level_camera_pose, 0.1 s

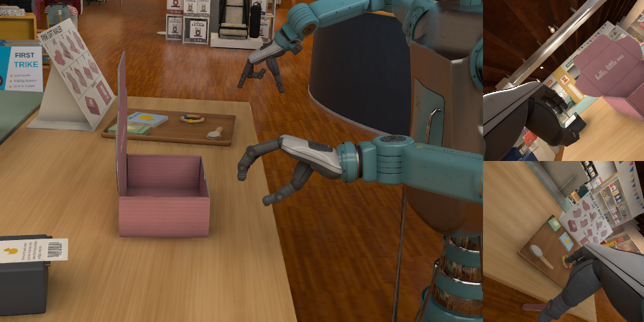R 75 374 1832, 4 98 21, -97 0 22, 72, tips 15 -12 123, 15 106 124, 6 43 75. L 49 374 1031, -71 70 1, 70 71 -1, 46, tips 15 -16 125, 21 -77 125, 4 -77 126. Base. Camera 1310, 2 31 95, 100 -6 0
R519593708504598521403500522072t500500500i500500500m500500500 L512593508429570501570571499046t500500500i500500500m500500500 B500500500

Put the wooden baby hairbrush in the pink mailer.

R518594708505598520403500522072 L511594508429571501571571499047m500499500 B531477520
